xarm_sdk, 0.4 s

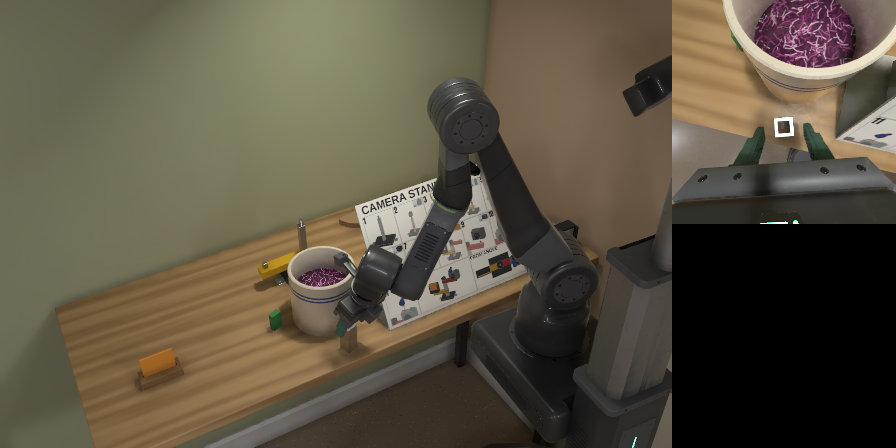R 260 377 81, 35 14 -93, 37 -93 0, 54. Base. Camera -786 801 1191, 75 -29 -60, -39 -92 -5
arm.set_servo_cartesian([260.2, 376.8, 81.0, 179.7, -22.1, 22.0])
arm.set_gripper_position(420)
base.move(0.0, 0.0, 0.0)

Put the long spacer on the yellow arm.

arm.set_servo_cartesian([268.3, 379.1, 60.9, 179.8, -22.1, 22.0])
base.move(0.1, -0.1, 0.0)
